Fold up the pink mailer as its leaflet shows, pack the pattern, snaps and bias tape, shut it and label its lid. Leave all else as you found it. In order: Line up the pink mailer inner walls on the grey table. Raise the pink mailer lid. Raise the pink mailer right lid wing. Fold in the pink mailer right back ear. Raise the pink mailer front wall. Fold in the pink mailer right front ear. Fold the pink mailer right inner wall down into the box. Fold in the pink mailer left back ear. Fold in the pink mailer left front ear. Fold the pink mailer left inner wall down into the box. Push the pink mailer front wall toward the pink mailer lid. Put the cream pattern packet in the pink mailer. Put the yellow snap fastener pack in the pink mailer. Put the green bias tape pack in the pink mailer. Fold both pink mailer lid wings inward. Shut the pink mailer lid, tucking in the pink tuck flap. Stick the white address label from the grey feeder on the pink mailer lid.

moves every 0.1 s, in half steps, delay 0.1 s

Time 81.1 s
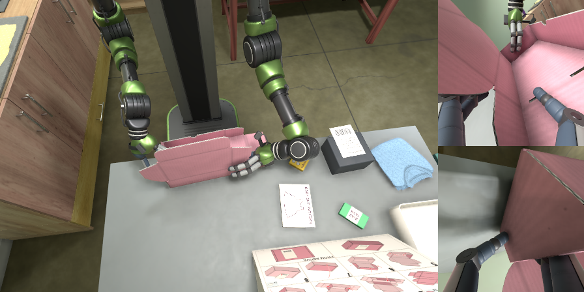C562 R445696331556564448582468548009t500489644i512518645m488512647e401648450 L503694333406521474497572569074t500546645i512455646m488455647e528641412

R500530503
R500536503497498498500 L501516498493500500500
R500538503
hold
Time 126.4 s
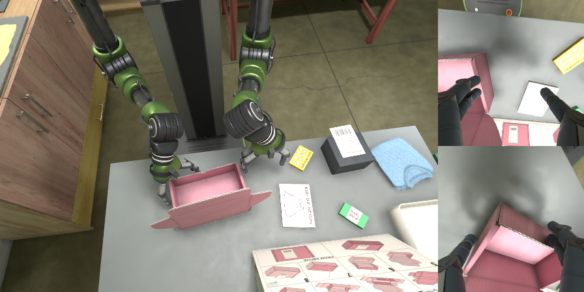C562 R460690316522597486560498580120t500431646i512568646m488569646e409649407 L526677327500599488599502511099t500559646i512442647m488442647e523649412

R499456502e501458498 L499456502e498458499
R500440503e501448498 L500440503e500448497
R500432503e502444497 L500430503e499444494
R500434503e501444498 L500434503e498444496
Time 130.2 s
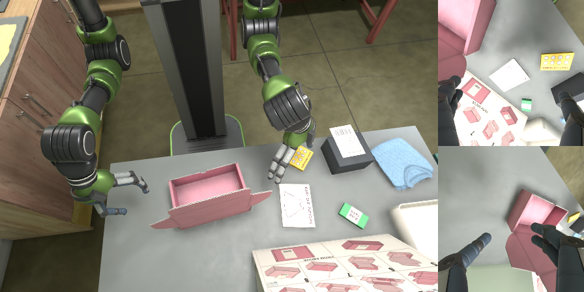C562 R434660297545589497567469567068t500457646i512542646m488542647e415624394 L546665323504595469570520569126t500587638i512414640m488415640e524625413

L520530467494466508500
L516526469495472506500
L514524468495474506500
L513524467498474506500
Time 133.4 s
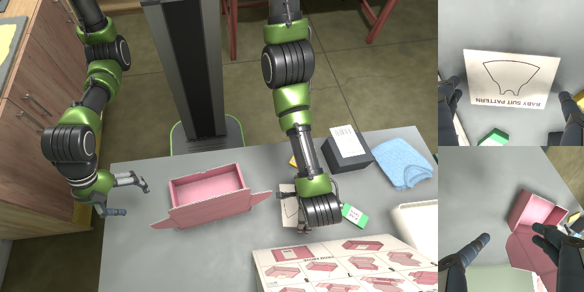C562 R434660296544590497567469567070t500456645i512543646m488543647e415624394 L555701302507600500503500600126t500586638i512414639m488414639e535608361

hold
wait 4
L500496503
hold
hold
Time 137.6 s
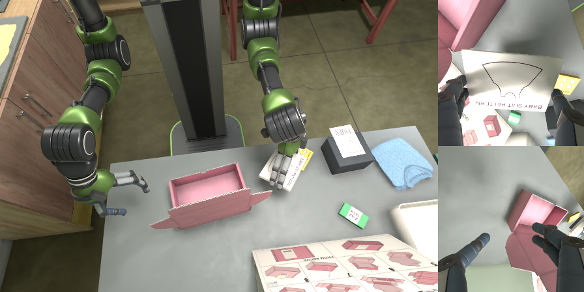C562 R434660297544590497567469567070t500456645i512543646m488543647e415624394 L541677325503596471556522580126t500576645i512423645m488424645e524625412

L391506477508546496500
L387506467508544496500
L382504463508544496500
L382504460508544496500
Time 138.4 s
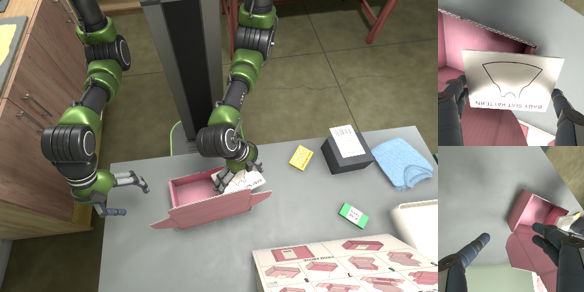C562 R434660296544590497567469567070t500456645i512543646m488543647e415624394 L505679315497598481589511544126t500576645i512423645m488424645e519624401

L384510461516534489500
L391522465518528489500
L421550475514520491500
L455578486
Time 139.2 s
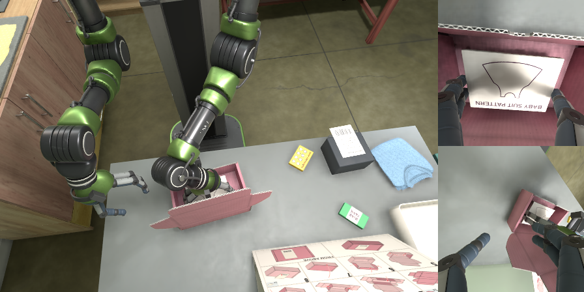C562 R434660296545589497567469567070t500456645i512543646m488543647e415624394 L483696307502600494597499525126t500576645i512423645m488424645e505616380

L502526501t500490504i500509504
hold
L502502501
hold
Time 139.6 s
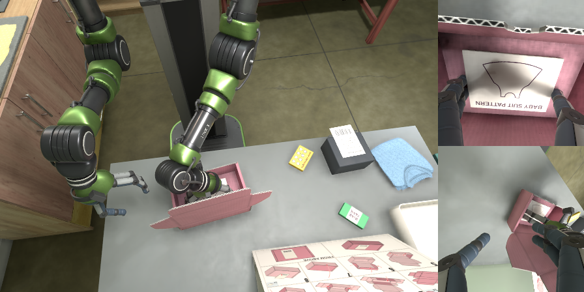C562 R434660296545589497567469567070t500456645i512543646m488543647e415624394 L483701307502600493597500525126t500576645i512423645m488424645e504615378

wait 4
L502500501
hold
hold
hold
L502496501t500495502i500504502m500505502
L502488501t500501500i500501500m500500501
L501452506t500502499i500499499m500498499
L500412507t500503498i500497498m500497498
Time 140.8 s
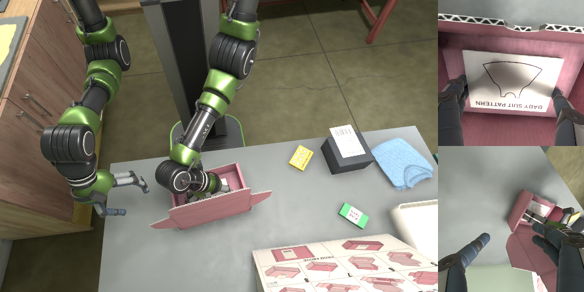C562 R434660296545589497567469567070t500456645i512543646m488543647e415624394 L483701307502600493597500525126t500577645i512423645m488423645e504615378

L499380512495504504500t500504497i500495497m500496497
L500372513491508506500t500507495i500492495m500493495
L500404513492508507500t500506496i500494496
L501444508
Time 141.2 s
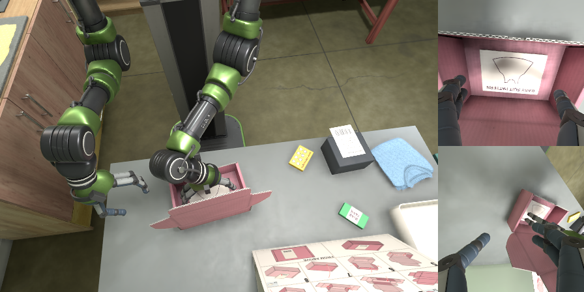C562 R434660296545589497567469567070t500456645i512543646m488543647e415624394 L483685308500600491597502523126t500581642i512419643m488420643e507618384

Li500499499
hold
hold
hold
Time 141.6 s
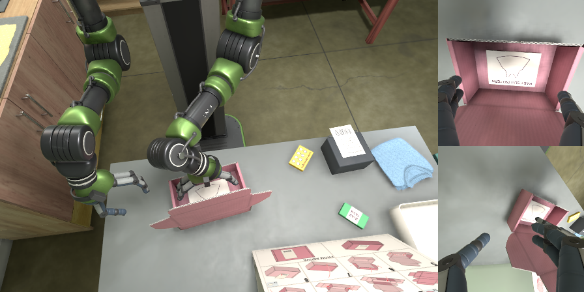C562 R434660296545589497567469567070t500456645i512543646m488543647e415624394 L483678309498599489598504521126t500585639i512416640m488416640e509619387

L537500521496494502500t500493505i500507505m500507505
L576500538492486504500t500489506i500510506m500511506
L609502555490478503500t500489506i500511506m500512506
L619502558492474504500t500488503i500512503m500512503
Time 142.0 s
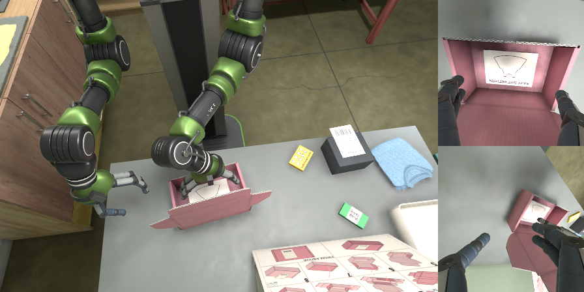C562 R434660296545589497567469567070t500456645i512543646m488543647e415624394 L487678311498599488597505523126t500580643i512420643m488420643e511621390

L621502559493472502500t500489501i500511501m500510501
L619502558494470501500t500488500i500513500m500513500
L618504557496468499500t500495500i500501500m500501500
L616504559498466499500t500496501i500504501m500504501
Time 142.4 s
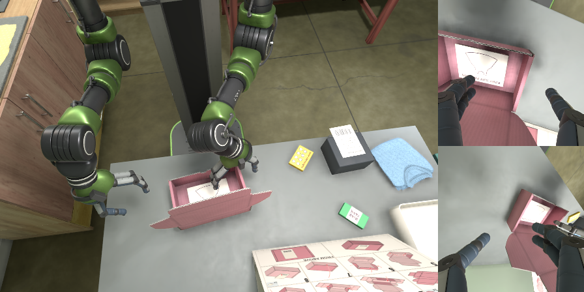C562 R434660297545589497567469567070t500456645i512543646m488543647e415624394 L506679320498599483592508537114t500566646i512435646m488435647e520624404

L616502559500466497500t500497500i500504500m500504500
L618502560501466498500t500497500i500504500m500504500
L618502557502466497500t500494501i500505501m500505501
L618504557504464495500t500499500i500502500m500502500
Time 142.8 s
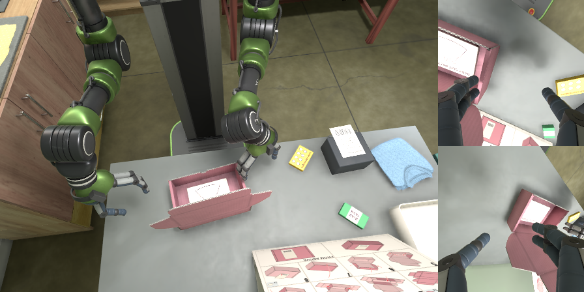C562 R434660296545589497567469567070t500456645i512543646m488543647e415624394 L525679329501598482584508554104t500561646i512440647m488440647e524625414

L618502557504462495500t500498500i500503500m500503500
L618502557506462495500t500501499i500501499m500500499
L618502557506462495500t500497500i500502500m500501500
L610502554508464496500t500501500i500499500m500499500
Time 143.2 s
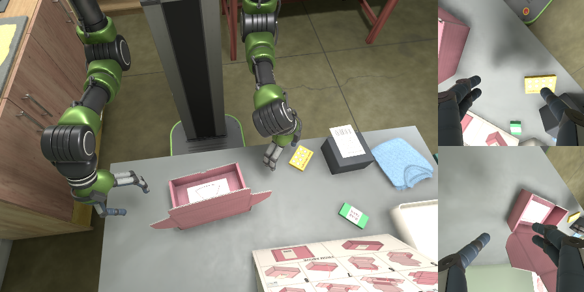C562 R434660296545589497567469567070t500456645i512543646m488543647e415624394 L544680338506599485571506570099t500559646i512442647m488443647e523624420

L580502541505474496500t500501500
hold
L516498509
L503498502
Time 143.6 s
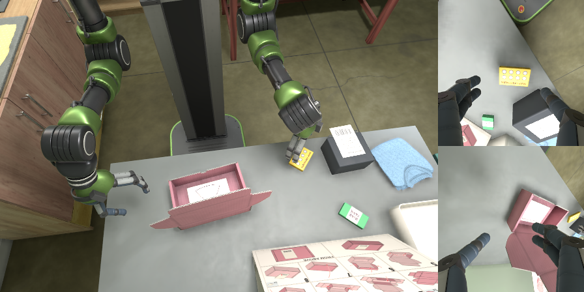C562 R434660296544589497567469567070t500456645i512543646m488543647e415624394 L559680345509599490559503581100t500559646i512442647m488442647e522624420

hold
hold
hold
L511528496503498500500
L520556490t500497500i500503500m500502500
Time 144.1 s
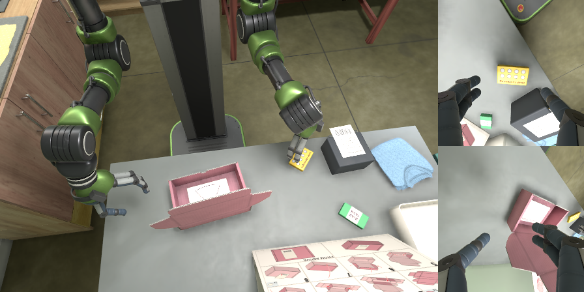C562 R434660296544590497567469567070t500456645i512543646m488543647e415624394 L559680345510599490559502581101t500559646i512442647m488442647e522624420

L524576488504498501500t500501500i500499500m500499500
L520574490t500496500i500503500m500503500
L512564494t500501500i500499500m500499500
L506554499
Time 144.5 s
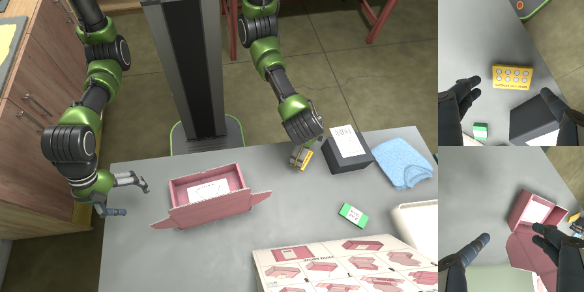C562 R434660296544590497567469567070t500456645i512543646m488543647e415624394 L563691343510599493558500581098t500558646i512443647m488443647e523625416

L502548501m500499500
L499542502
L499528502
hold
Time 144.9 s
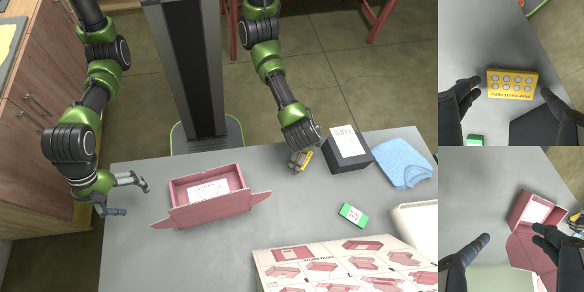C562 R434660297544590497567469567070t500456645i512543646m488543647e415624394 L563699343510599492558501581100t500559646i512442647m488442647e524625414

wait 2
L500500503
hold
Lt500497500i500504500m500504500
hold
Lt500497500i500504500
Lt500496500i500504500m500504500
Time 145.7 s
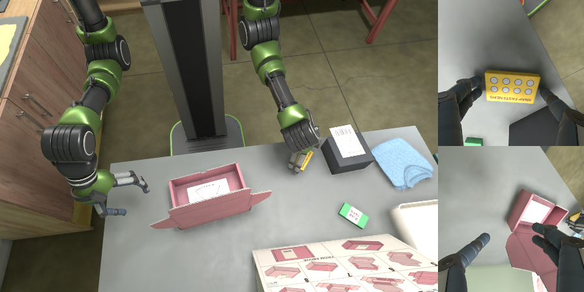C562 R434660296544590497567469567070t500456645i512543646m488543647e415624394 L563701343510599492558501581095t500557646i512445647m488445647e524625413

Li500504500m500504500
Lt500497500i500504500m500504500
Lt500496500i500504500m500504500
Li500505500m500504500
Lt500496500m500504500
Lt500501500i500500499m500504500
Li500499500m500500499
Lt500496500i500503500m500502500
Lt500490500i500507500m500505500
Lt500487499i500510500m500509500
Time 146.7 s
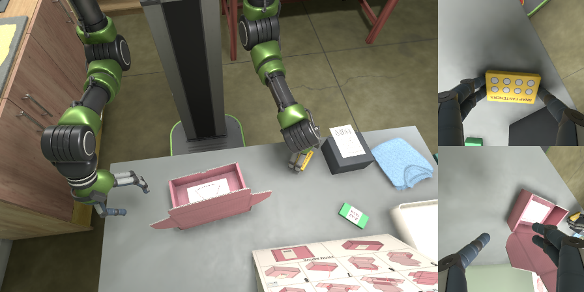C562 R434660296544590497567469567070t500456645i512543646m488543647e415624394 L563701343510599492558501581083t500551646i512452647m488452646e524625413

Lt500489500
Lt500489500i500511500m500511500
Li500512500m500512500
Li500511500m500511500
Lt500489500
hold
L499496502
L499480502
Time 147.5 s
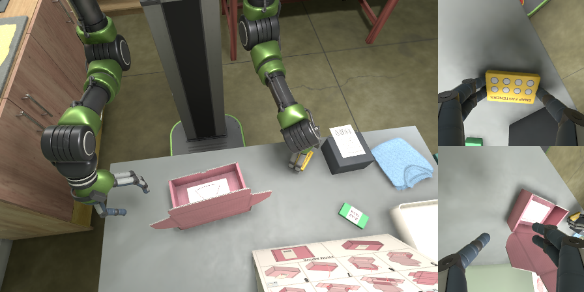C562 R434660296544590497567469567070t500456645i512543646m488543647e415624394 L563701343510599492558501581079t500549646i512453647m488453647e524625413

L499456502
L499420502
L496394502
L478386493496508499500
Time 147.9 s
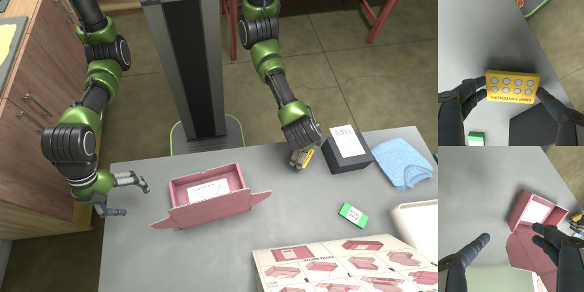C562 R434660296544590497567469567070t500456645i512543646m488543647e415624394 L563695343510599492558501581079t500549646i512453647m488453647e523625414

L454398485493518500500
L422432471490528500500
L396464458492532501500
L381490452492534501500
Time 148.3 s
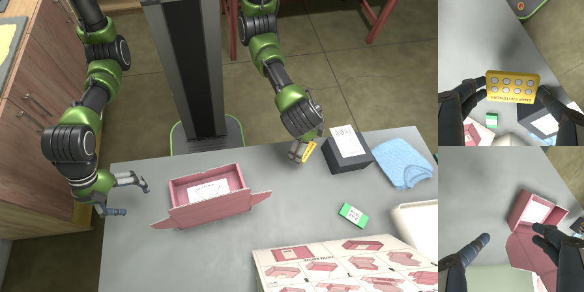C562 R434660296544590497567469567070t500456645i512543646m488543647e415624394 L558679340510599488564503577079t500549646i512453647m488453647e523625418

L373500449493536502500
L372504450493536502500
L372502447496536502500
L372502447496534502500
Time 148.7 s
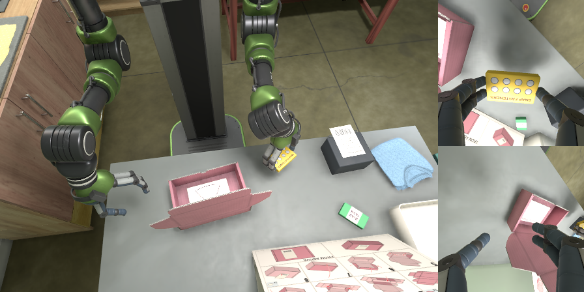C562 R434660296544590497567469567070t500456645i512543646m488543647e415624394 L538678332507598483578506563079t500549646i512453647m488453647e524625417

L372504447499534502500
L372504447499534502500
L370502449502532501500
L370502449503530500500
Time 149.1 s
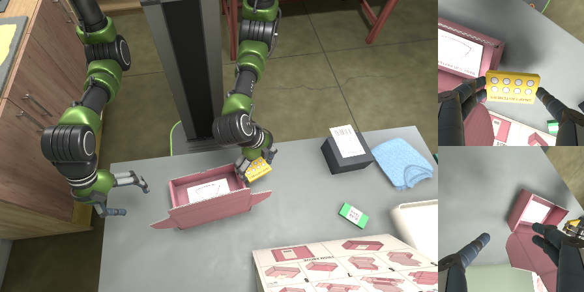C562 R434660296544590497567469567070t500456645i512543646m488543647e415624394 L517678323503598481588506547079t500549646i512453647m488453647e522625409

L370502449506528499500
L373502449507528498500
L378506449508524496500
L402532460508518496500
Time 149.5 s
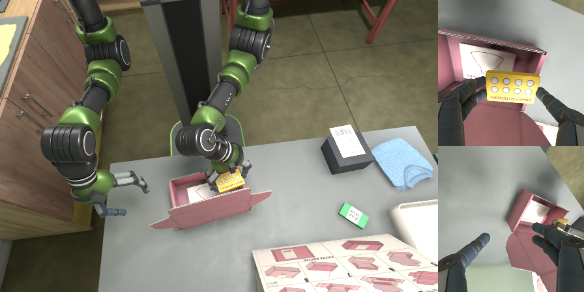C562 R434660296544590497567469567070t500456645i512543646m488543647e415624394 L496679315501599483595504532079t500549646i512453647m488453647e516623397

R500498503 L432562473508508496500
L466582489
L488582496
L499568502500500500500
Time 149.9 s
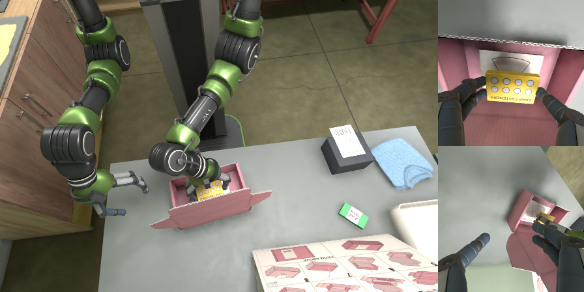C562 R434660296545589497567469567070t500456645i512543646m488543647e415624394 L483687309503599488597500525079t500549646i512453647m488453647e507619385

L502548501
L502526501
L500512503
hold
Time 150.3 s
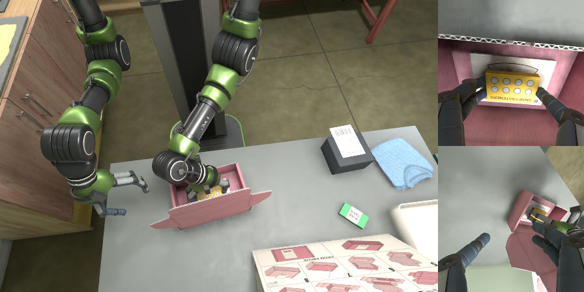C562 R434660297545589497567469567070t500456645i512543646m488543647e414624394 L483696309503599488597500525079t500549646i512453647m488453647e506618383

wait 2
L502498501
L502496501t500494500i500505500m500505500
L502494501t500501500i500500501m500500501
L502470501502500501500t500502500i500498500m500498500
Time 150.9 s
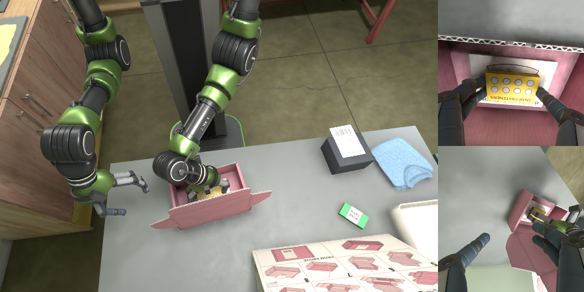C562 R434660297545589497567469567070t500456645i512543646m488543647e415624394 L483697309503599488597500525079t500550646i512453647m488453647e506618383

L502428501504500501500t500502500i500497500m500497500
L516398505506504502500t500503500i500497499m500497499
L542392514505512504500t500508500i500492500m500492500
L575416527505518504500t500506500
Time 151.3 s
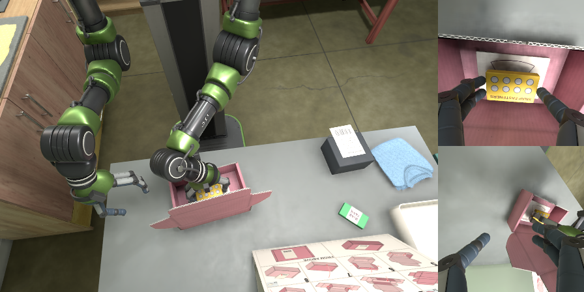C562 R434660296545589497567469567070t500456645i512543646m488543647e415624394 L483688309503599490597500525085t500552646i512450647m488450647e507618384

L606450539504522501500
L627476544503524500500
L638490547501528498500
L640494547498530499500
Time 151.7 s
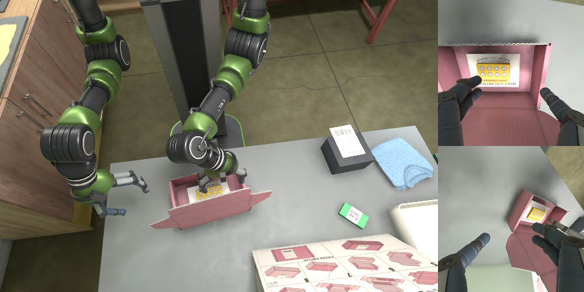C562 R434660297545589497567469567070t500456645i512543646m488543647e415624394 L497678313500600492599501514097t500558646i512443647m488444647e515622394

L640494547497530498500
L639496546497530498500
L640496544497530498500
L640498531498530499500
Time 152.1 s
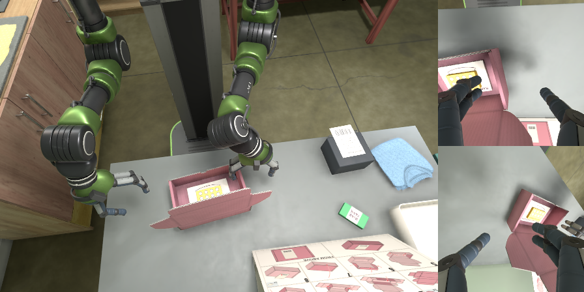C562 R434660297545589497567469567070t500456645i512543646m488543647e415624394 L520677321498600491600501497098t500558646i512443647m488444647e523625410

L642498515498530499500
L640502491498532499500
L640504468497532498500
L636506450497532498500
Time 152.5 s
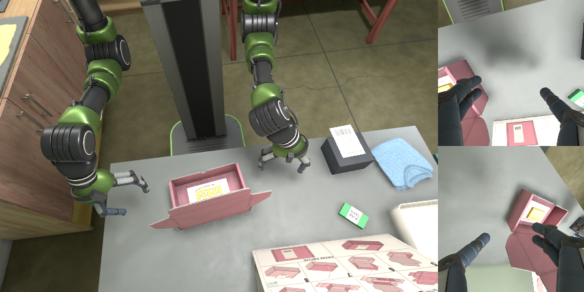C562 R434660297545589497567469567070t500456645i512543646m488543647e415624394 L542677324496600491598502480098t500558646i512443647m488444647e523625418

L633506438497530498500
L629506433496530499500
L629506430496530499500
L629506430496530499500
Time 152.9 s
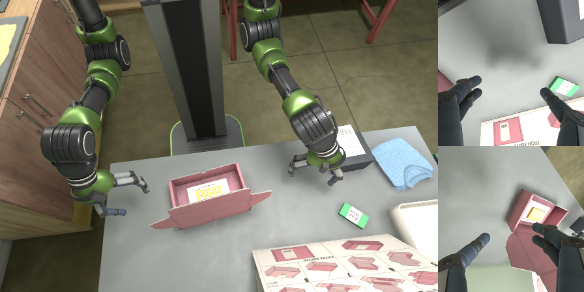C562 R434660296545589497567469567070t500456645i512543646m488543647e415624394 L564678315495599491593501463098t500558646i512443647m488444647e525625410

L629506430498530499500
L627506429498530499500
L626506430497530500500
L606504443496524499500
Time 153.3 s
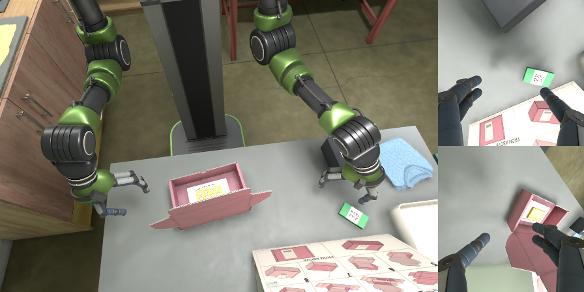C562 R434660297544590497567469567070t500456645i512543646m488543647e415624394 L584680304493599491585501448098t500558646i512443647m488444647e533622395

L570500465
hold
hold
hold
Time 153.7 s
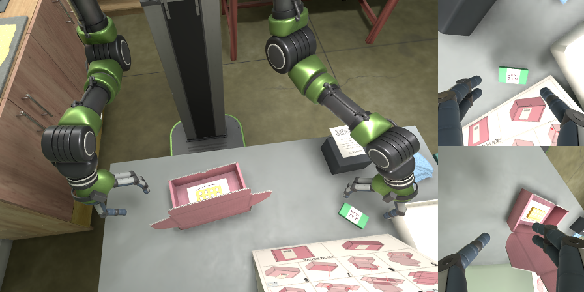C562 R434660296544590497567469567070t500456645i512543646m488543647e414624394 L598680296492599490579500439098t500558646i512443647m488444647e542618385

hold
hold
hold
L497500500
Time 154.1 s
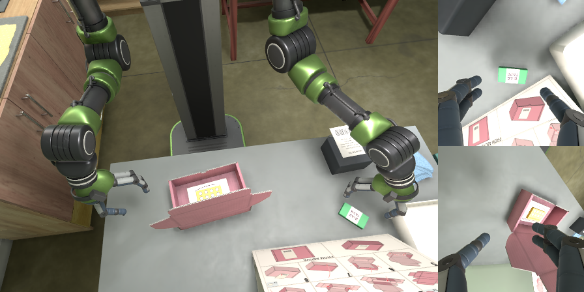C562 R434660297544590497567469567070t500456645i512543646m488543647e415624394 L598680296492599490579500439098t500558646i512443647m488444647e542618385

hold
L496498502
L496498502
hold
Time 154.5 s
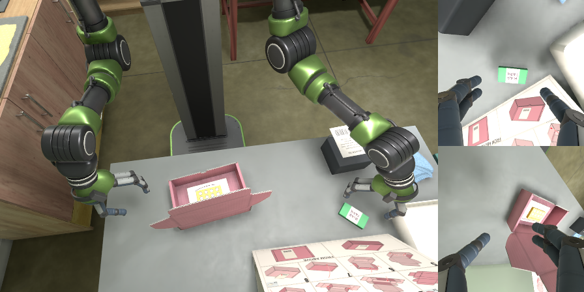C562 R434660296544590497567469567070t500456645i512543646m488543647e415624394 L598680296492599490579500439098t500558646i512443647m488444647e542618385

hold
hold
L494528491t500498500i500502500m500502500
L491556483500502500500t500496500
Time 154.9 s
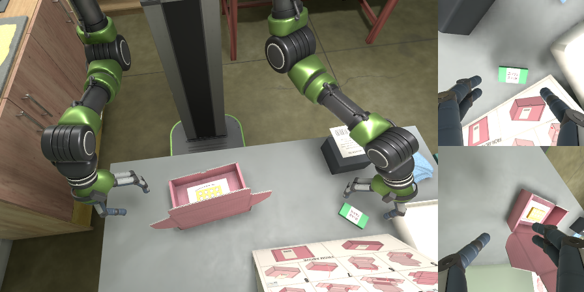C562 R434660297544590497567469567070t500456645i512543646m488543647e414624394 L598680296492599490579500439098t500558646i512443647m488444647e542618385

L487574477t500498500
L490572480t500496500i500502500m500502500
L494562488t500501500i500501500m500501500
L496552495t500501500
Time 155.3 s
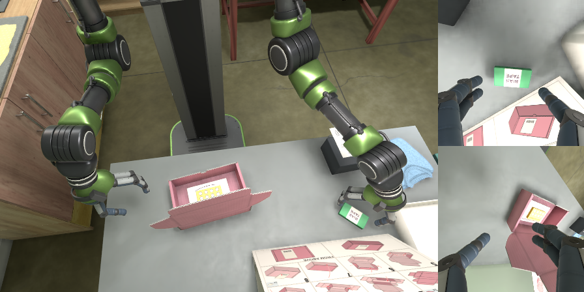C562 R434660296544590497567469567070t500456645i512543646m488543647e415624394 L596692292492599490579500438092t500555646i512445647m488446647e543617382

L497546500t500501500
L498542503
L499528502
hold
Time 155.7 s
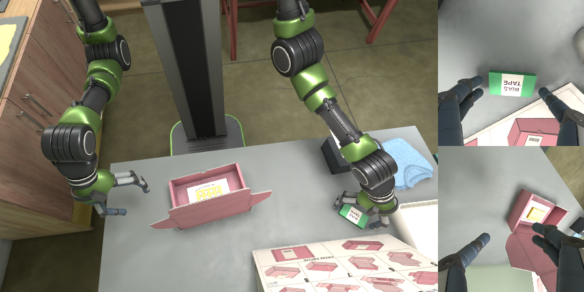C562 R434660297544590497567469567070t500456645i512543646m488543647e415624394 L596699292492599490579500439093t500555646i512446647m488446647e544616379

L499504502
hold
hold
hold
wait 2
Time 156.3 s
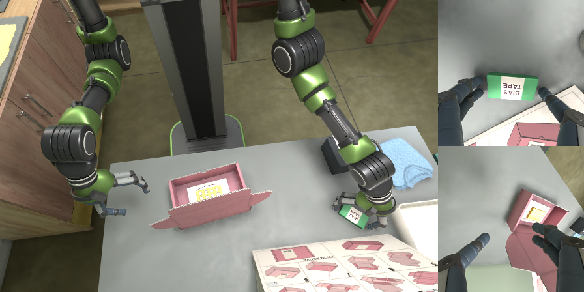C562 R434660297544590497567469567070t500456645i512543646m488543647e414624394 L596701292492599490579500438093t500555646i512446647m488446647e545615378

L500496503
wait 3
Lt500496500i500503500m500503500
Lt500495500i500504500m500504500
Lt500495500i500504500
Lt500495500i500504500m500504500
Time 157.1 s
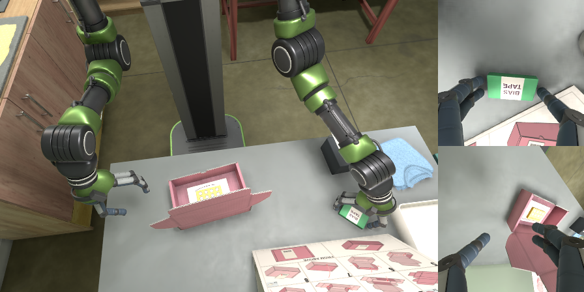C562 R434660297544590497567469567070t500456645i512543646m488543647e414624394 L596701292492599490579500439086t500551646i512449647m488449647e545615378

Lt500495500i500504500m500504500
Lt500495500i500504500m500504500
Lt500495500i500505500m500504500
Lt500499500m500504500
Lt500497500i500501500m500501500
Lt500493500i500504500m500504500
Lt500488499i500507500m500507500
Lt500488499i500508500m500508500
Lt500488499i500510500m500510500
